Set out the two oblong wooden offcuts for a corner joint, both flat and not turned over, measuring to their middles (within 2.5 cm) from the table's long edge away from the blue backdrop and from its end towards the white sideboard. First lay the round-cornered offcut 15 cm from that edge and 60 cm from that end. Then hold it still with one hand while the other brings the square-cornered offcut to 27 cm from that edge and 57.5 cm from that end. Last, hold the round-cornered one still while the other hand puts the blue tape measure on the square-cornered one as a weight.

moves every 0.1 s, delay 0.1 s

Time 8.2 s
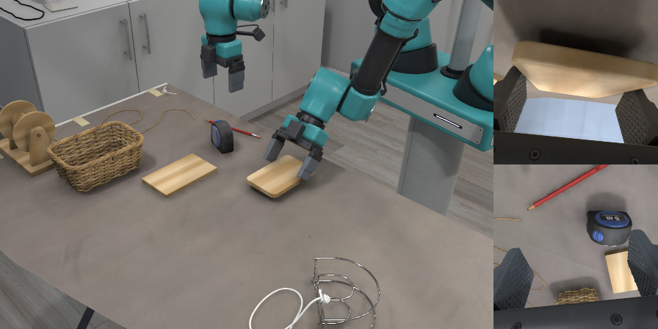C534 R483644550500600500564500423094 L521672503453576454570500429089

R488524457499497500500 L500508500
R489526459499497501500 L500502500
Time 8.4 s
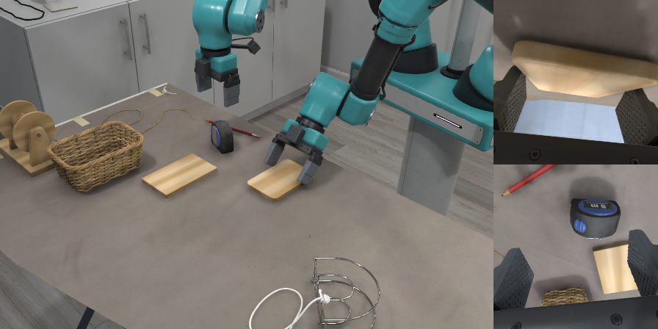C534 R480650539500600500566500425094 L521674503453575454570500429094

R489528460500497501500
R489529461500497500500
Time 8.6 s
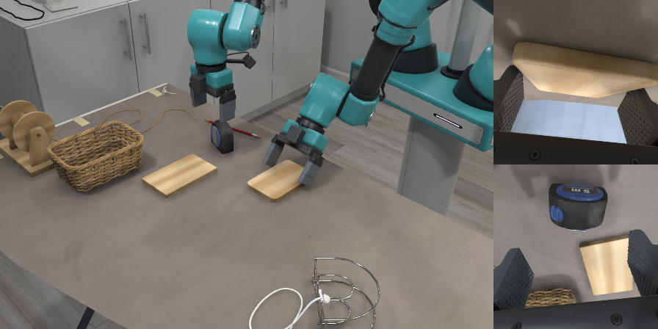C534 R478655532500600500568500426094 L521674503453575454570500429094

R490528465500497500500
R492526468500497500500
